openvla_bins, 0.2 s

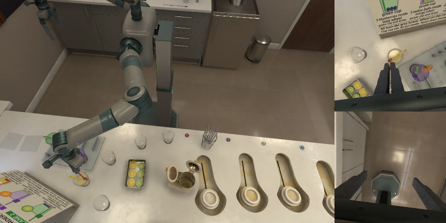R -749 -538 1310, -1 55 83, 9 -83 55, 128. L -449 289 952, -15 65 75, -86 -46 23, 5. Base. Camera 1202, 1 -55 -83

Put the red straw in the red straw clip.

128 128 128 128 128 128 255 127 132 134 128 128 128 11 128 128 128
